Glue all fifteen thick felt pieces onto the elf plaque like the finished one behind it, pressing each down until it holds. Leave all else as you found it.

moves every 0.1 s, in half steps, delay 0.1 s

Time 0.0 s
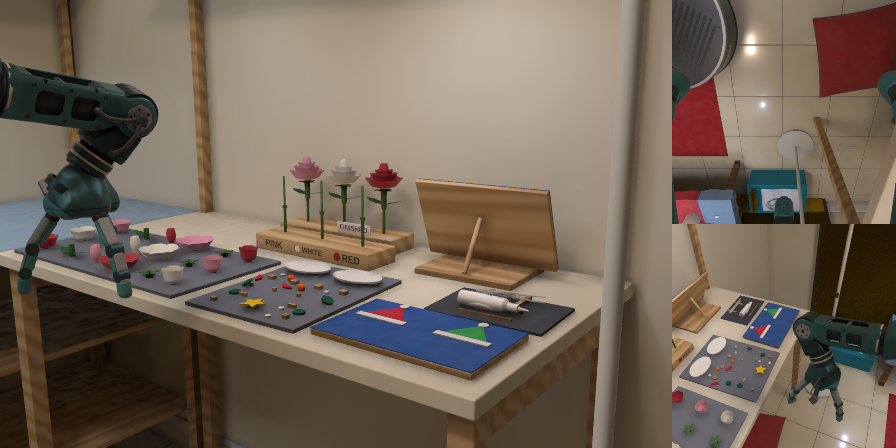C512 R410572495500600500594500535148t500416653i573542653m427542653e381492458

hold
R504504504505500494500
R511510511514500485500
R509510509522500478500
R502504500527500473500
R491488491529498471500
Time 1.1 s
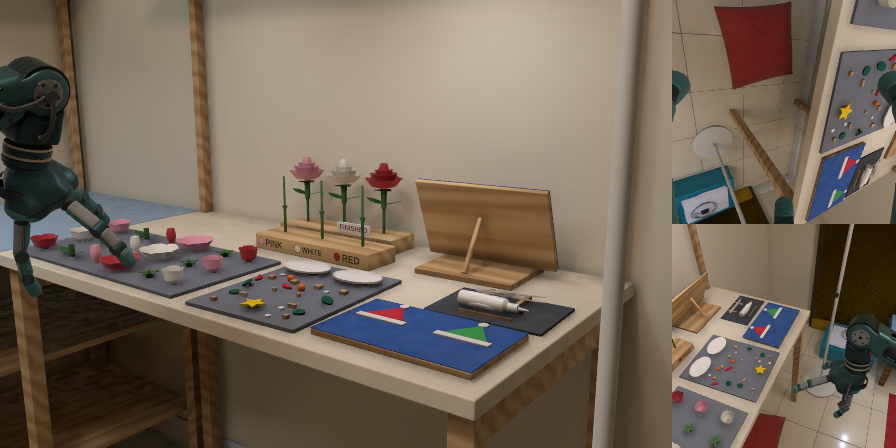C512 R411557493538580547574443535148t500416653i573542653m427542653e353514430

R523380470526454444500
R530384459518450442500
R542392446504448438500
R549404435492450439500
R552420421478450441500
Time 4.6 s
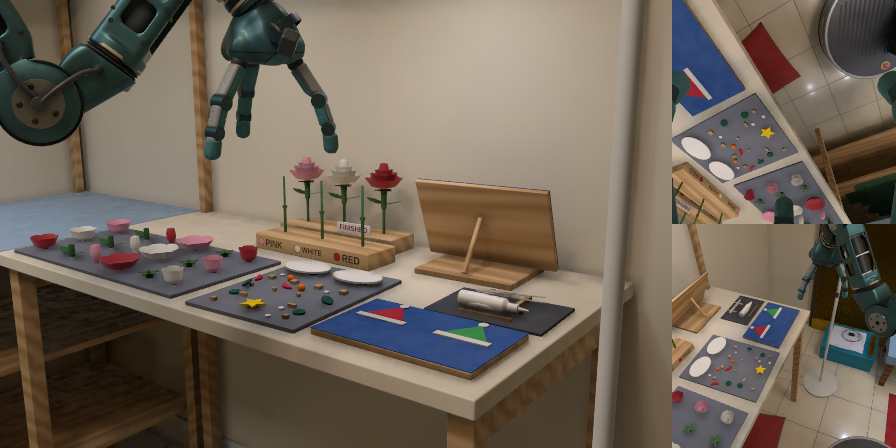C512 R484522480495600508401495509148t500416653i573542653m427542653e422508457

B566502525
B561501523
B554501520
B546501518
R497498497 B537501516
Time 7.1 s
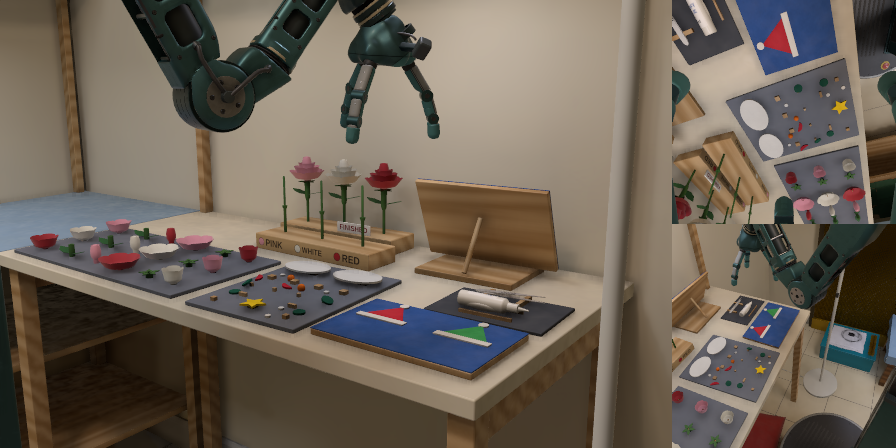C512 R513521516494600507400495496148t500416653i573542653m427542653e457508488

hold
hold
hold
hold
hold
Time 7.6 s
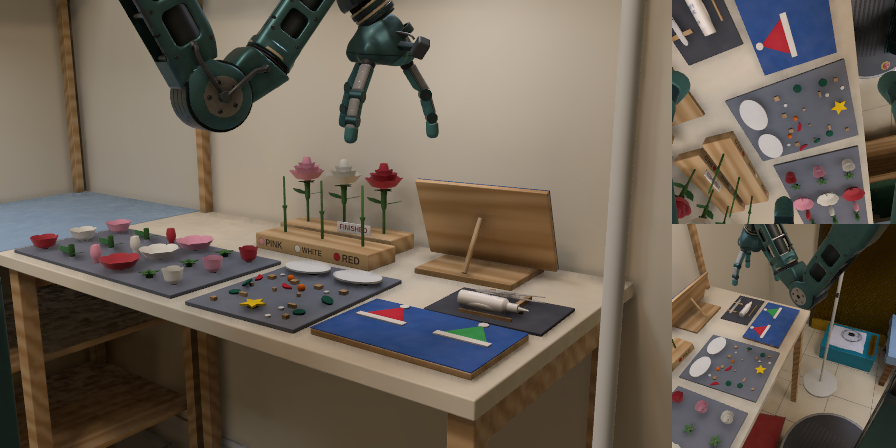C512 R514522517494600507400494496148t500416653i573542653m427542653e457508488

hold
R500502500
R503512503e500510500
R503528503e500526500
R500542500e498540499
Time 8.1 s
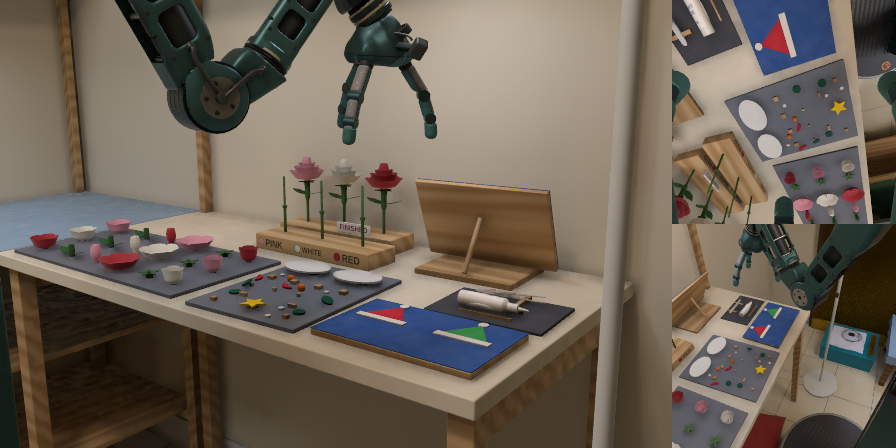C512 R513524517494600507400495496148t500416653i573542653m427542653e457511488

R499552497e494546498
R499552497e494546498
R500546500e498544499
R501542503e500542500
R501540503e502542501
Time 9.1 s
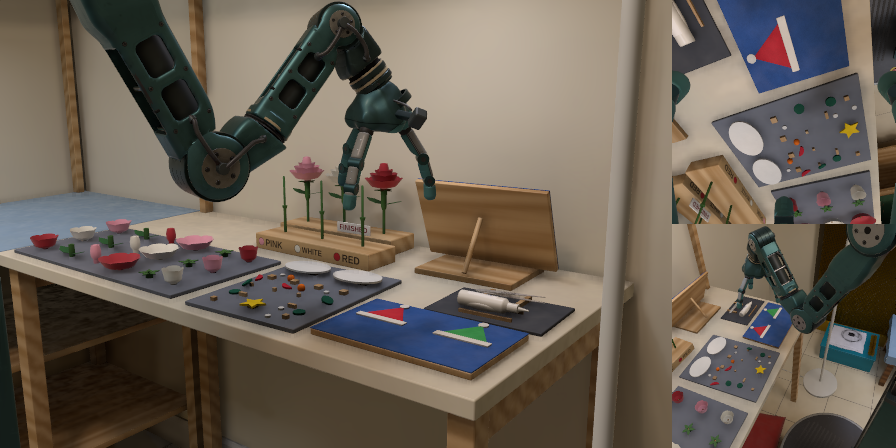C512 R513547517494600507400495496148t500416653i573542653m427542653e457533488

hold
R500500500
hold
hold
R517514501498502499500t500502500i499499500m501499500
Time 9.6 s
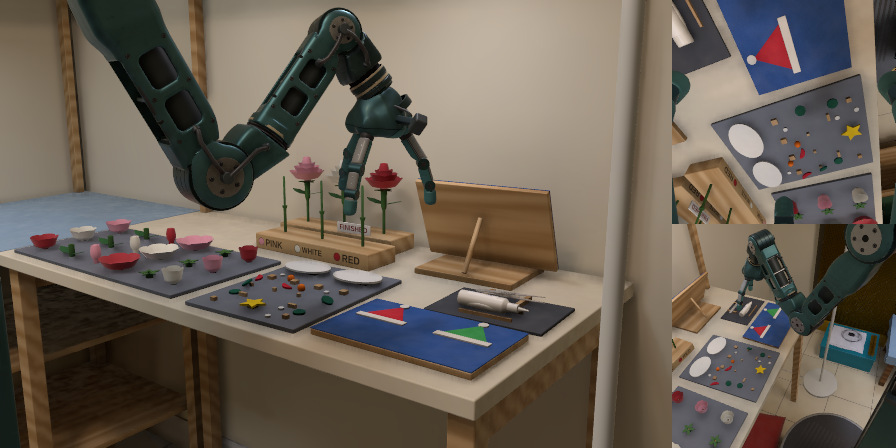C512 R513547517494600507400495496148t500416653i573542653m427542653e457534488

R536528502498504499500t500507500i494496500m506496500
R555542503498506499500t500512500i490494500m510494500
R565548505497506497500t500511500i490494500m510494500
R569550505497506497500t500508500i491495500m509495500
R568550504497506497500t500505500i491495500m509495500
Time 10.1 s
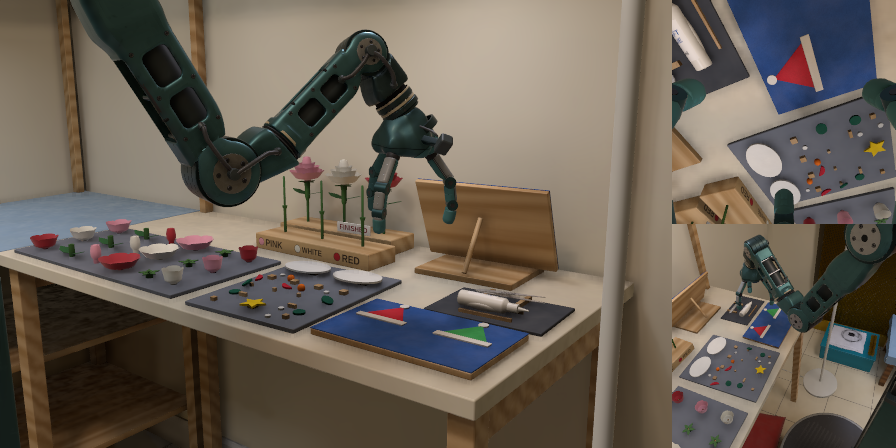C512 R527558518495600505400495501124t500429653i561535653m439535653e461533489

R568550504497508497500t500505500i491495500m509495500
R568552504495508496500t500506500i491495500m509495500
R569552505496508494500t500507500i491495500m509495500
R569552505498506495500t500508500i490494500m510494500
R569550505497506497500t500508500i490494500m510494500
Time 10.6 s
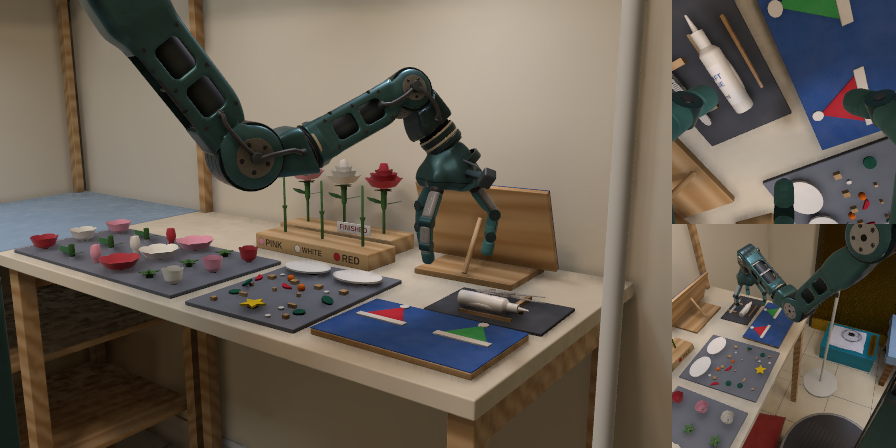C512 R544571519498600502400498507097t500439653i548527653m452527653e470527491

R568548504497506497500t500508500i490494500m510494500
R555540503498506495500t500508500i490494500m510494500
R540530502t500508500i489494500m511494500
R523516503499502497500t500509500i489494500m511494500
Rt500512500i495497500m505497500
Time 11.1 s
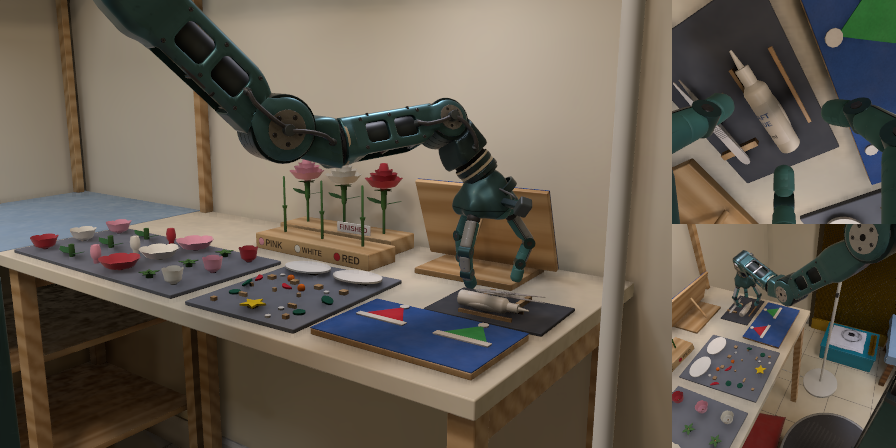C512 R557580519499600500401499511062t500453653i531518653m469518653e479519494

Rt500512500i495497500m505497500
Rt500513500
Rt500503499i494496498m506496498
Rt500512496i482490493m518490493
Rt500502499i498499499m502499499
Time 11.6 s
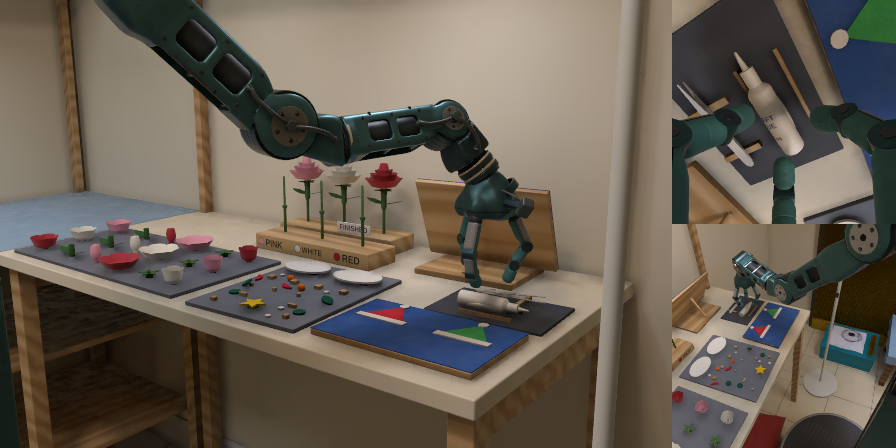C512 R557580519500600500401500511041t500466652i523513651m477513651e479519495

Rt500511498i491495497m509495497
Rt500499502i509505503m491505503
hold
hold
hold
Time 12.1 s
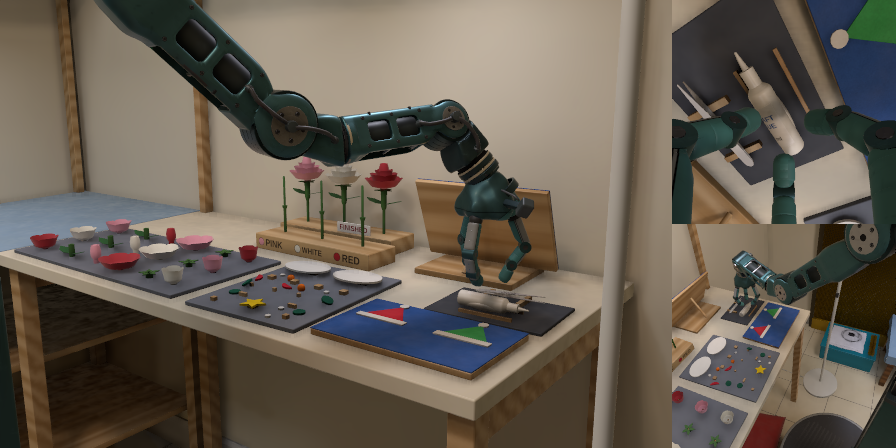C512 R557580519500600500401500511043t500470652i525515652m475515652e479519495

Rt500499500
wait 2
R511524515500506500500
R518544529500508500500
R513546525500506500500
R504536510
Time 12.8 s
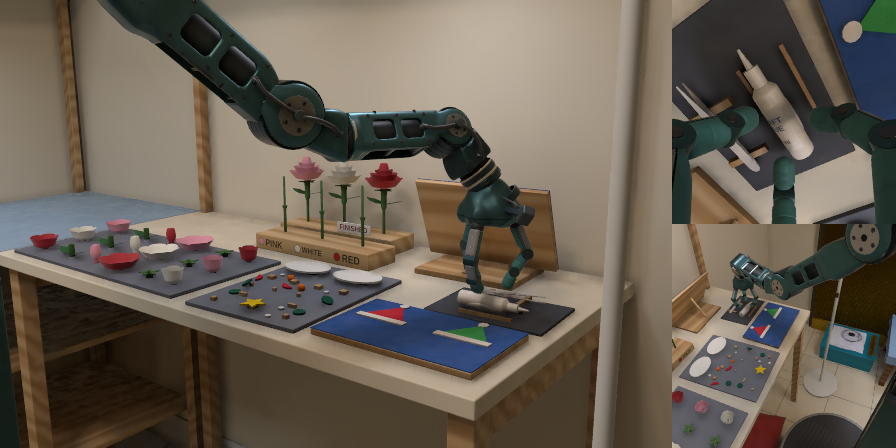C512 R559587523499600500401499515045t500469652i527515652m473515652e484512499

R499526502
R500514500
R500506500
R500504500
R500504500
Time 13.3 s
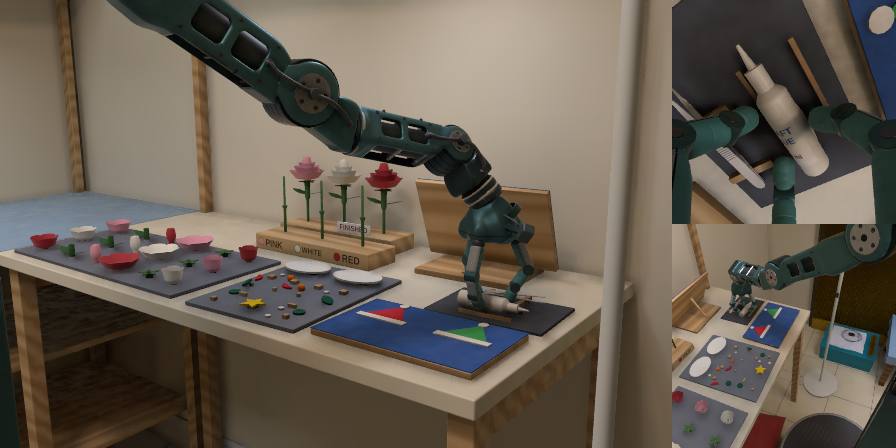C512 R559590524500600500401500515045t500469652i527515652m473515652e486509500

hold
hold
Rt500503500i499499500m501499500
Rt500505500i497498500m503498500
hold
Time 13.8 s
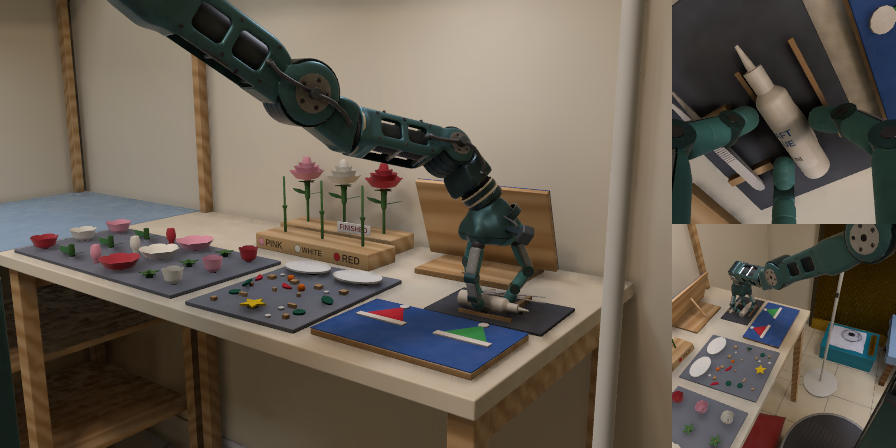C512 R559591523500600500401500515043t500470652i526515652m474515652e487508500

Rt500503500i497498500m503498500
Rt500502499i497499499m503499499
Rt500502499i497498499m503498499
Rt500502499
Rt500502500
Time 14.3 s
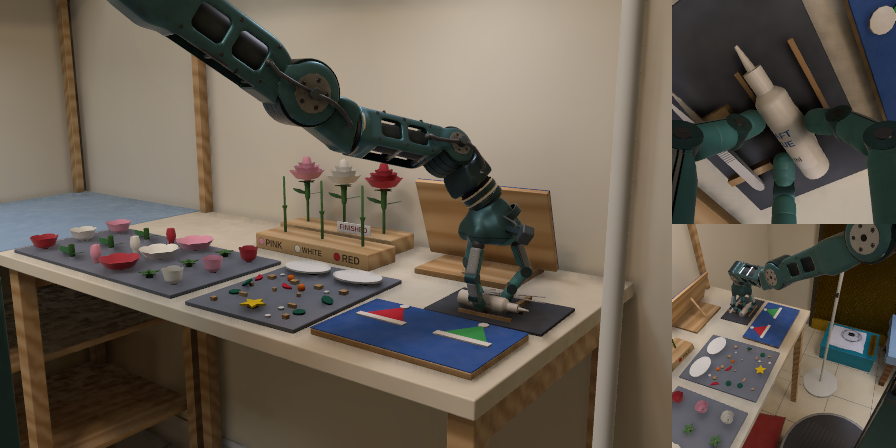C512 R559591523500600500401500515034t500475652i523513652m478512651e487508500

hold
hold
hold
R491500505
R480500511
R470500516i497498500
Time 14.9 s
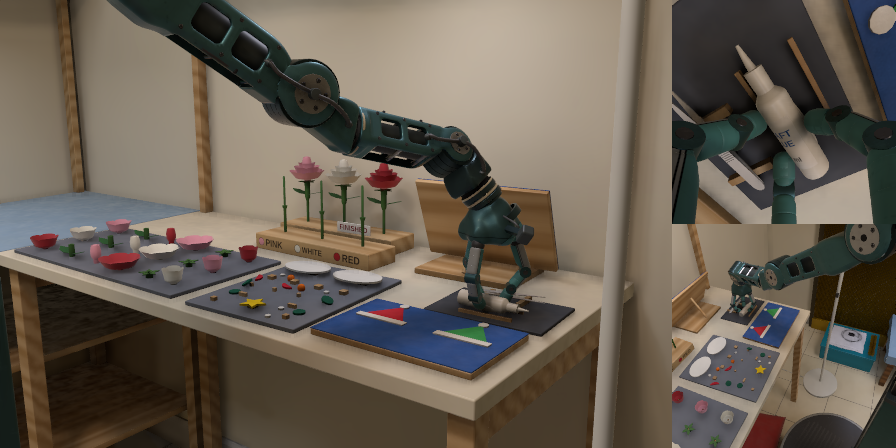C512 R557591525500600500401500515033t500476652i523513652m479512651e484511500

R466500518
R464500518m501499500
R464500520t500502500
R464500518i497498499
R466502518m502499500
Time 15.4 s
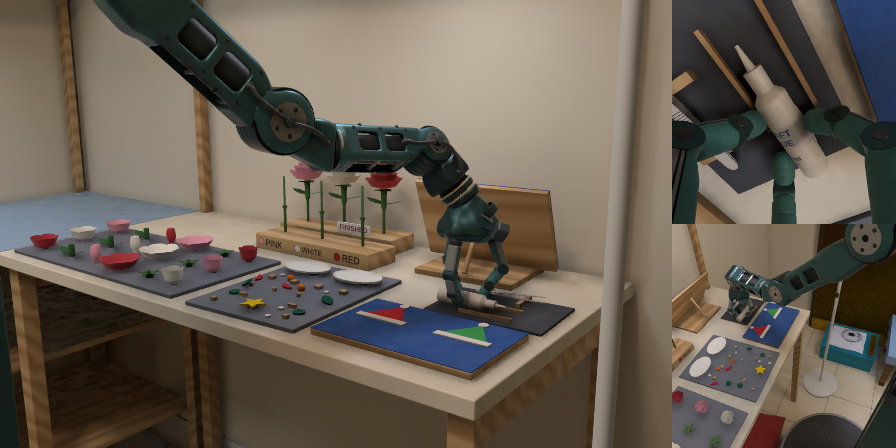C512 R549591529500600500401500515033t500476652i523513652m479512651e475520500

R470502516m501499500
R478500512t500501499i498499499
R486500507t500499499i499500499m499501500
Rt500495500i502501500m496502501
Rt500493501i504502500m494503501
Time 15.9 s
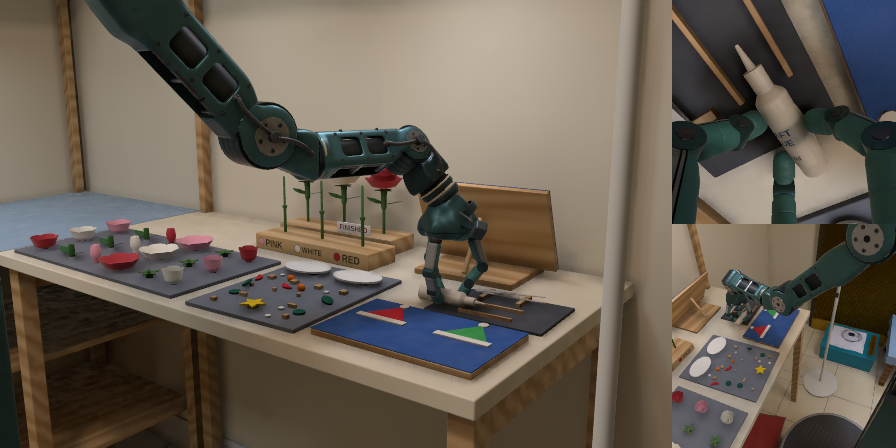C512 R544591532500600500401500515034t500476652i523513652m479512652e471523500

Rt500494501
hold
hold
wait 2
R503500503
R506500507
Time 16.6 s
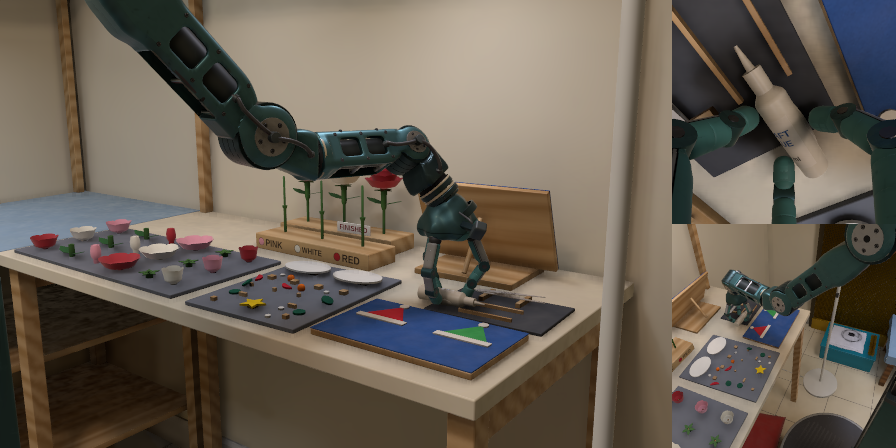C512 R544591532500600500401500515045t500469653i527515652m473515653e472522500

R507498509
R507496509
R507494509
R507494509
hold
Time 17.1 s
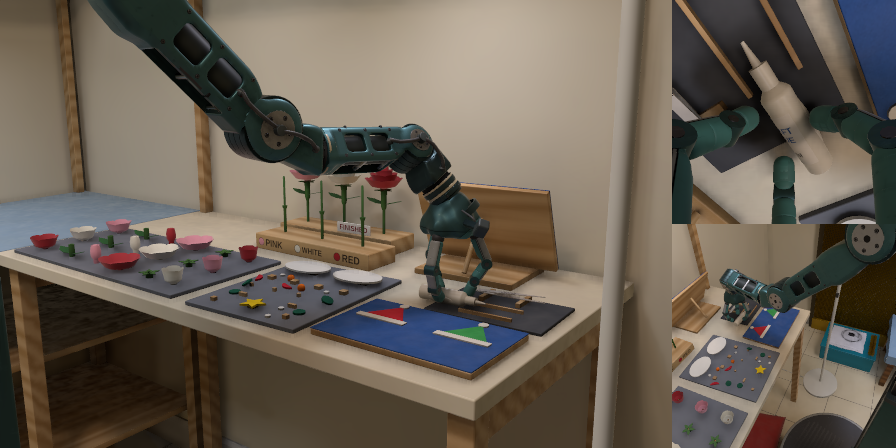C512 R546590534500600500401500515045t500469653i527516652m473515653e474520502

hold
hold
R499500497
hold
hold
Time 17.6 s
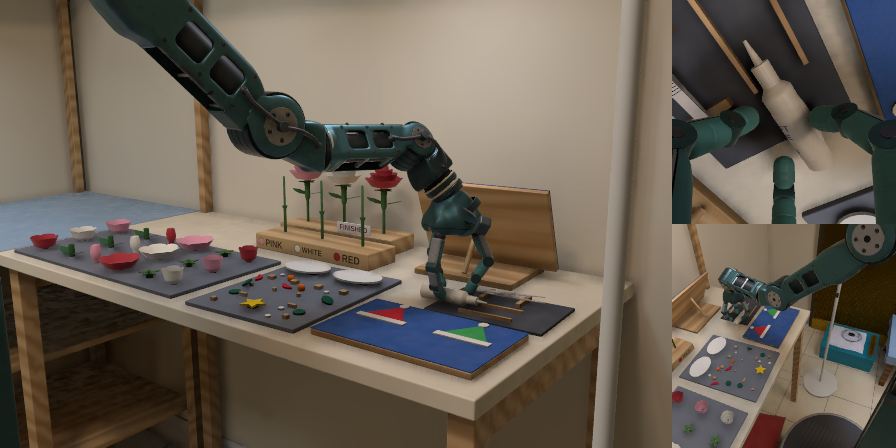C512 R546589534500600500401500515045t500469653i527516652m473515653e474520502

R499500497
R497500497
hold
hold
R500500500
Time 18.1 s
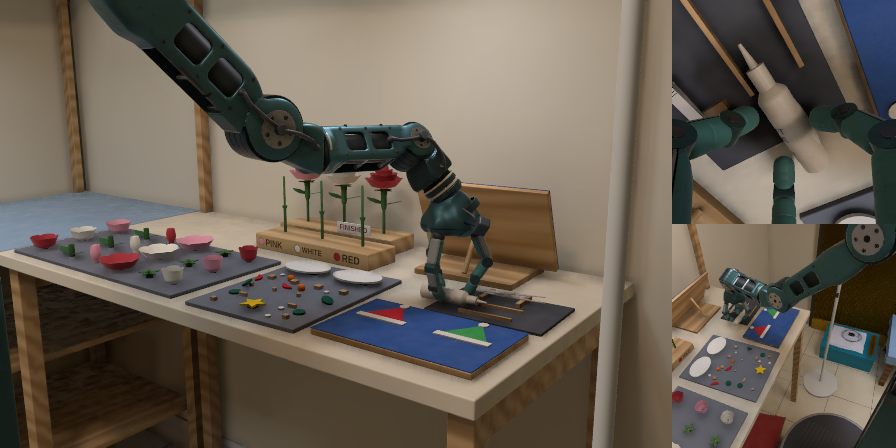C512 R545590534500600500401500515045t500469653i527516652m473515653e473520501

R499500497
R497498497
R496496494
hold
hold
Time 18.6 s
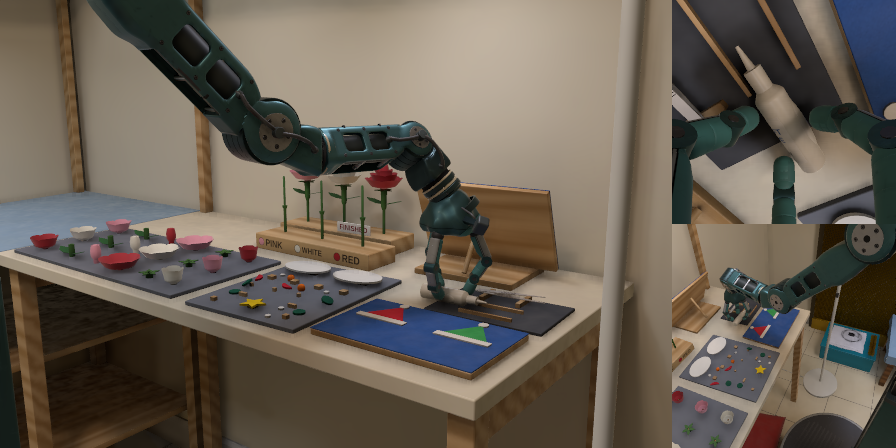C512 R545589533500600500401500515045t500469653i527516652m473515653e472521501

hold
R501510503504500495500
R502520505510500491500
R501520503
R500512500
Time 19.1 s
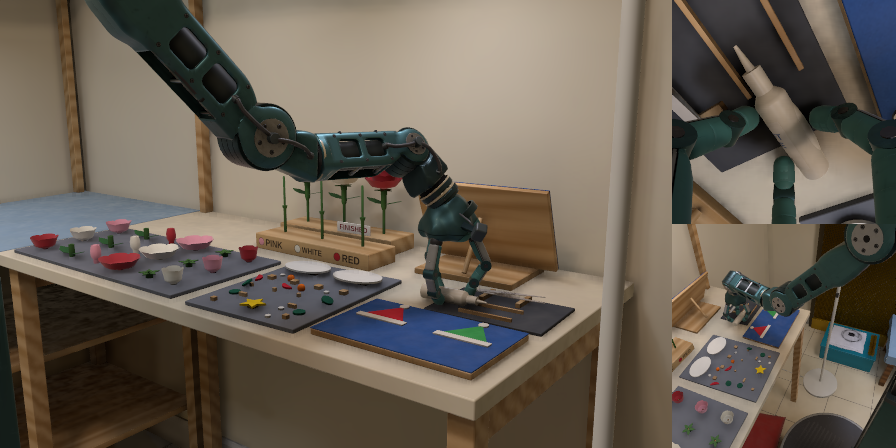C512 R545592534503600504401503515045t500469653i527516652m473515653e471523499

R500508500
hold
hold
Ri501500501
hold
R500508500i501500502
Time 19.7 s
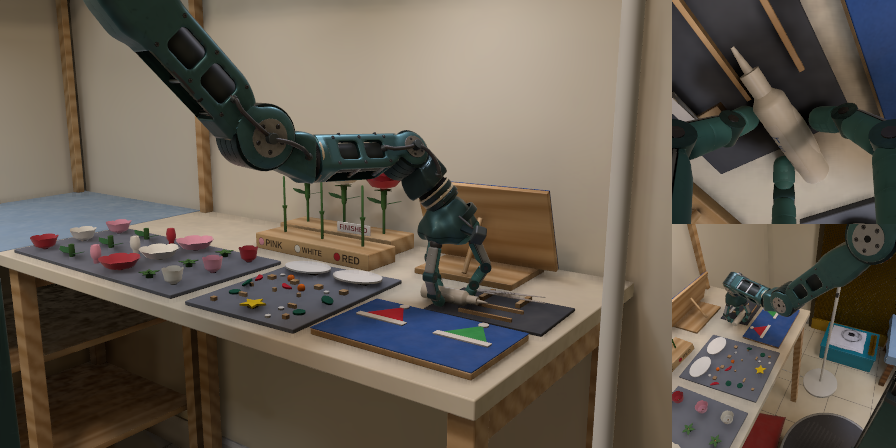C512 R545592534503600504401503515045t500469653i527515652m473515653e471523499

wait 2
R501504503497500503500
R503502503493502506500t500503500i498499501m503498500
R503500503494502504500t500506500i496498500m505497500
Ri495497500
Rt500502499i496497499m503498499
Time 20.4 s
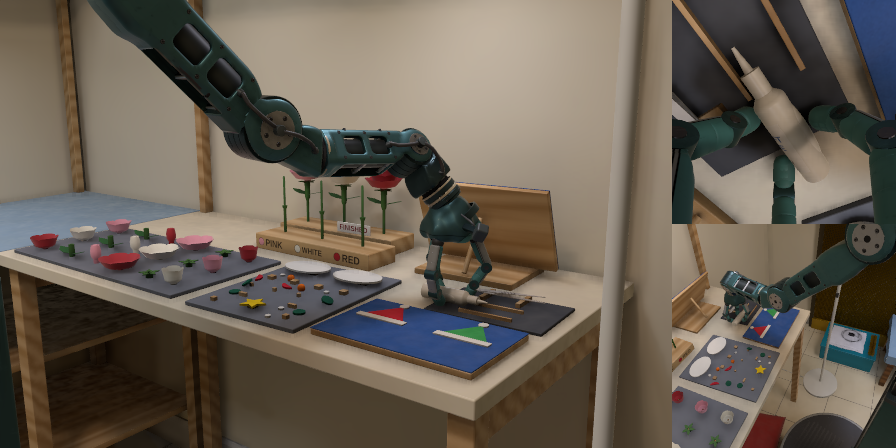C512 R545592534501600500401501516039t500473653i526515653m476514653e473520502

Rt500502499i496498499m502499499
R502500501t500502499i495497498m503498499
R502500501
hold
hold
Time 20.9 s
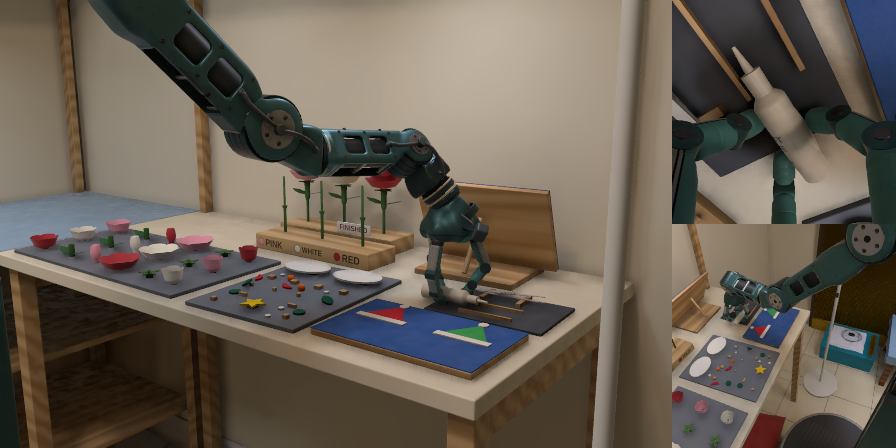C512 R546592534501600500401501516035t500474652i524514653m478513652e473520502

hold
R500484500
R498468499
R491452496501500503500
R478444491504500506500
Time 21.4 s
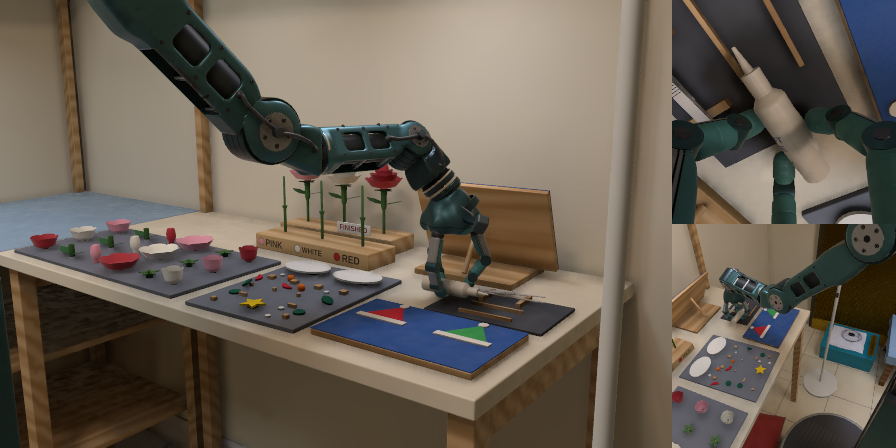C512 R544585534500600501401500516035t500475652i524514653m478512652e472522501

R457444478508500512500
R434454466513500516500
R420470458516500520500
R414484456517500522500
R414492456517500522500
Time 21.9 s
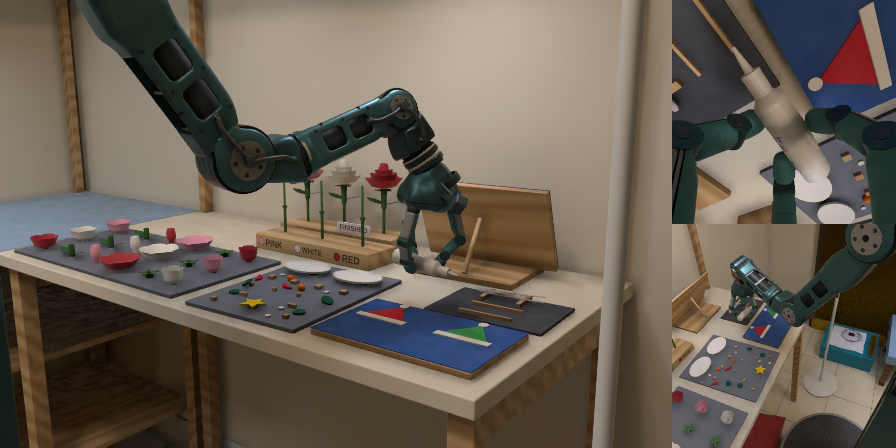C512 R528576526488599512402486516035t500475652i524514653m478512652e462532491

R414496457515500521500
R414504457515500521500
R416510458515502521500
R423514461516502520500
R433516468513500516500
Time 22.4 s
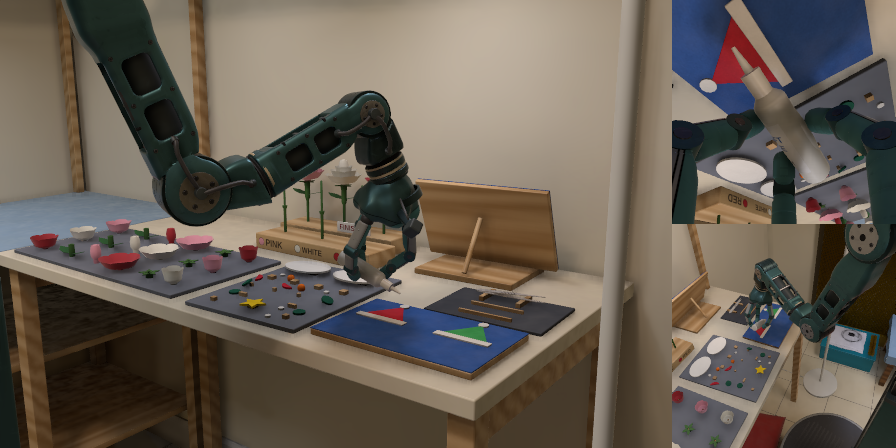C512 R504577515470592527407466513035t500475652i524514653m478512652e448539480

R450516475509500515500
R466512484506500511500
R482508490
hold
hold
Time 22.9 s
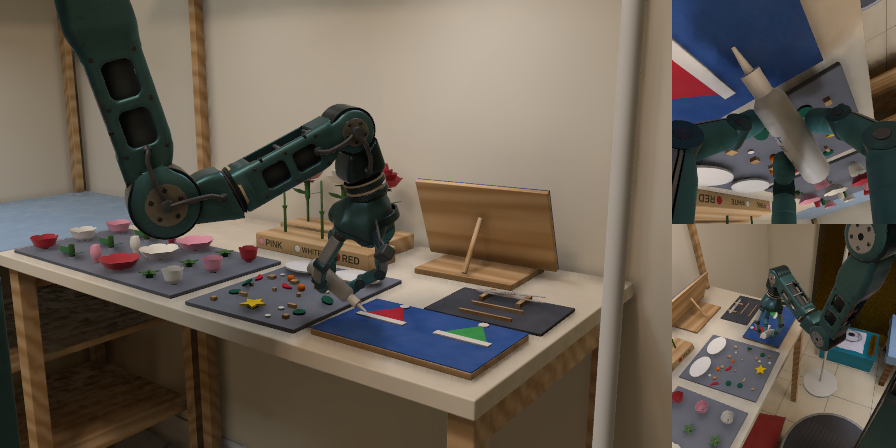C512 R498579512465588530409460511035t500475652i524514653m478512652e443541476

hold
R499510502
R497520501
R497522501
R498514499
R500508500
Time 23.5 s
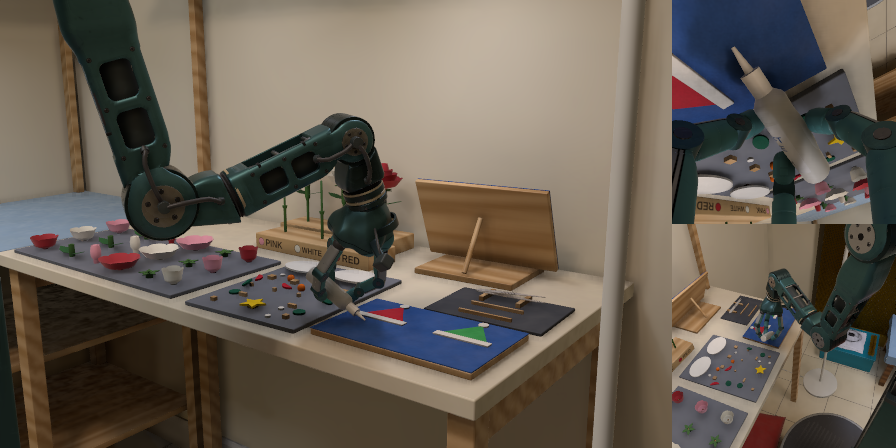C512 R497583512464588530409460511035t500475652i524514653m478512652e442541476

hold
R500502500
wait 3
Rt500505499i492496498m506497498
Rt500507498i490494496m508495497
hold
